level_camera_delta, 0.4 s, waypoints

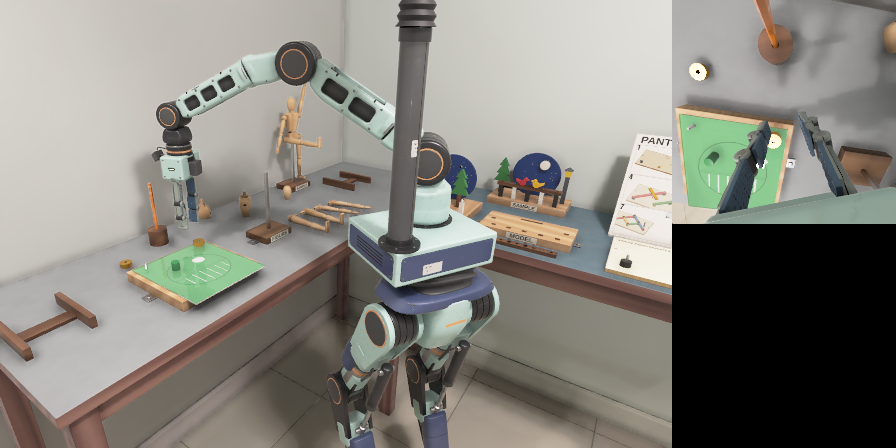R -403 461 1096, 0 100 0, 19 0 98, 46. Base. Camera 1438, 0 40 92, 100 -1 0

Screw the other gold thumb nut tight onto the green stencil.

R500500500500500500500 B496511500
